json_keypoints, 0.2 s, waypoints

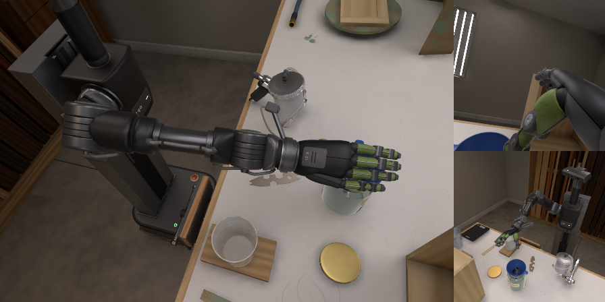R 738 -166 1193, 67 40 -63, 74 -31 59, 83, tips 16 -18 107, 25 116 100, 7 117 105, -11 117 100, -33 110 80. Camera 635 -498 1678, -25 50 -83, 95 29 -12
{"arm": {"points": [658.5, -214.4, 1268.3, 699.9, -150.4, 1162.2, 776.9, -182.0, 1223.6], "thumb": [15.9, -17.5, 107.0], "index": [24.8, 115.6, 100.2], "middle": [6.6, 117.1, 104.6], "ring": [-11.3, 116.8, 100.3], "little": [-32.5, 110.5, 80.4]}}

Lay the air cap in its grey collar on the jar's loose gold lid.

{"arm": {"points": [679.0, -182.9, 1267.3, 698.6, -141.2, 1145.0, 785.6, -146.9, 1200.8], "thumb": [15.9, -18.4, 106.2], "index": [24.9, 115.5, 99.7], "middle": [6.5, 116.7, 105.4], "ring": [-11.5, 117.2, 100.5], "little": [-32.2, 110.1, 81.2]}}
